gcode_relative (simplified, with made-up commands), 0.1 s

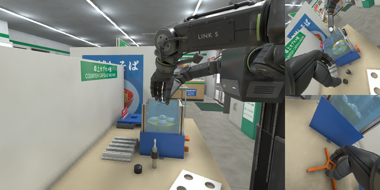R 448 -216 772, 0 0 -100, 26 96 0, 23, tips 13 20 104, 19 57 105, 5 56 105, -8 34 54, -18 33 49. L 415 248 1052, 0 0 -100, -26 97 0, 44, tips 13 -11 104, 18 -68 105, 4 -68 105, -11 -68 102, -23 -70 92. Base. Camera 412 766 1142, 15 -98 -14, -99 -15 1

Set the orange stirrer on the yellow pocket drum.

T1 G91 G1 X-0.2 Y2.1 Z14.7 A0.0 B0.0 C0.3 S8.4
T1 M100 (little) 0.8 0.4 -1.3
T2 G91 G1 X0.0 Y0.0 Z0.0 A0.0 B0.0 C0.0 S43.4
